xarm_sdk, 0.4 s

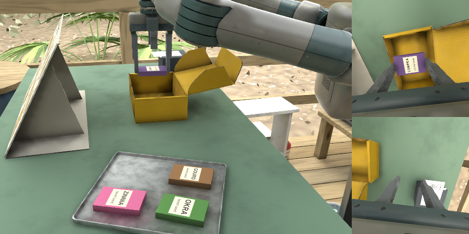R 695 -205 141, 0 0 -100, 31 -95 0, 60. L 650 31 119, 0 1 -100, -96 -28 0, 86. Base. Camera 440 1044 434, 12 -90 -42, -99 -14 1
right.set_servo_cartesian([695.4, -205.0, 141.5, 179.9, 0.0, 17.8])
right.set_gripper_position(399)
left.set_servo_cartesian([650.2, 31.2, 119.2, 179.9, 0.4, -73.6])
left.set_gripper_position(569)
base.move(0.0, 0.0, 0.0)

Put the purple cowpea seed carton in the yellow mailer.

right.set_servo_cartesian([695.4, -205.5, 141.2, 179.8, 0.0, 17.8])
left.set_servo_cartesian([655.6, -10.9, 118.0, 180.3, 0.0, -71.7])
left.set_gripper_position(507)
base.move(0.1, 0.0, 0.0)
